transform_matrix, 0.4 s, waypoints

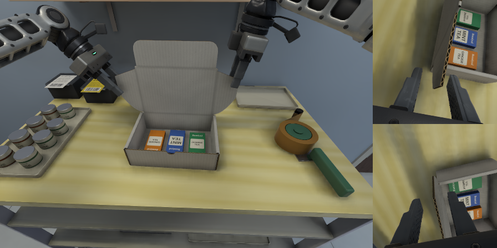R 550 -133 199, 0 16 -99, -100 7 1, 36. L 572 197 162, -5 -61 -79, -100 7 1, 36. Base. Head 0 41. Camera 124 0 409, 75 0 -66, 0 -100 0
right matrix: -0.071 -0.997 -0.001 0.550 -0.984 0.070 0.164 -0.133 -0.164 0.013 -0.986 0.199; gripper: 0.036
left matrix: -0.046 -0.998 -0.053 0.572 -0.787 0.068 -0.613 0.197 0.615 0.014 -0.788 0.162; gripper: 0.036
base: 0.000 0.000 0.000
head: -0.001 0.721

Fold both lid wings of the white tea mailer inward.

right matrix: -0.117 -0.993 0.011 0.548 -0.979 0.118 0.164 -0.134 -0.164 0.008 -0.986 0.199; gripper: 0.006
left matrix: -0.011 -1.000 -0.026 0.570 -0.788 0.025 -0.615 0.197 0.615 0.014 -0.788 0.162; gripper: 0.004
